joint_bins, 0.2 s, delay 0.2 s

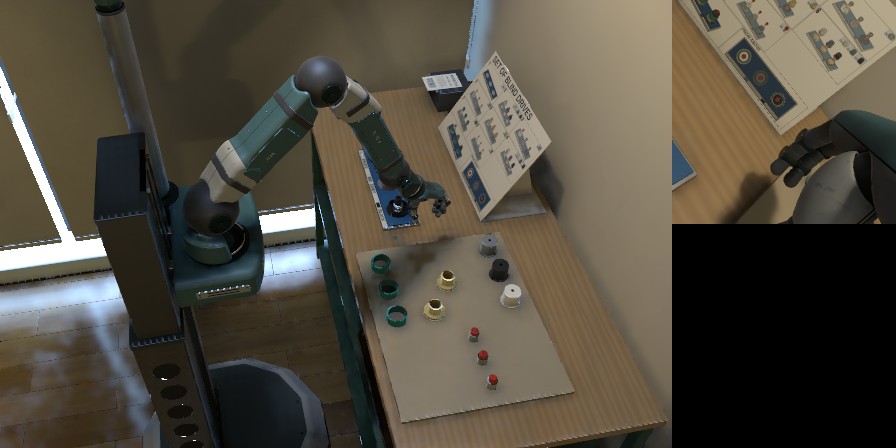R joints -15 42 114 -13 0, 586 157 110, 0 1 -100, 97 25 0, 46, tips 15 17 125, 24 78 126, 7 77 125. Torso joints 677. Base. Camera 120 -1072 1434, 13 68 -72, 98 -20 -1

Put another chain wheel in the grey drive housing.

146 132 129 122 128 122 128 128 128 128 128 128 128 128 128 128 128 128 128
